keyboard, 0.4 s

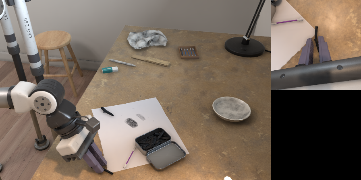R -95 576 468, 47 87 -15, -29 -1 -96, 13. Camera 592, 0 59 81, 100 1 0

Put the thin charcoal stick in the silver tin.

> x6
